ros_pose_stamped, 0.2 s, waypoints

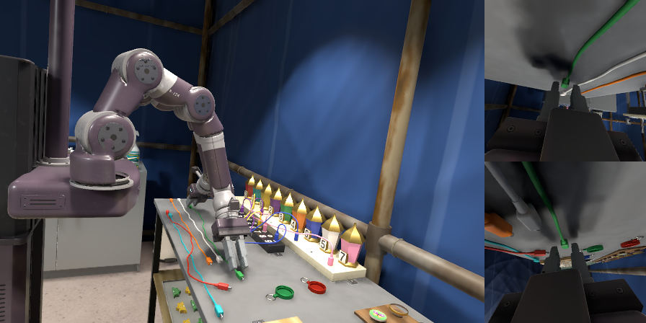R 396 -244 860, 4 -71 -71, 100 7 -1, 22. L 406 324 859, -16 69 -71, -98 -22 1, 22. Base. Camera 81 -902 1223, 40 91 -12, 91 -39 12
right_pose: {position: {x: 0.3964, y: -0.2436, z: 0.8596}, orientation: {x: 0.630, y: 0.675, z: -0.264, w: 0.279}}
right_gripper: {position: 0.0225}
left_pose: {position: {x: 0.4057, y: 0.3242, z: 0.8586}, orientation: {x: -0.721, y: 0.580, z: 0.298, w: 0.236}}
left_gripper: {position: 0.0224}
base: {forward: 0.0000, left: 0.0000, turn_left: 0.000}

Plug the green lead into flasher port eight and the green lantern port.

right_pose: {position: {x: 0.3964, y: -0.2478, z: 0.8502}, orientation: {x: 0.629, y: 0.676, z: -0.264, w: 0.279}}
left_pose: {position: {x: 0.4051, y: 0.3273, z: 0.8499}, orientation: {x: -0.718, y: 0.581, z: 0.299, w: 0.239}}
base: {forward: -0.0001, left: 0.0000, turn_left: 0.000}
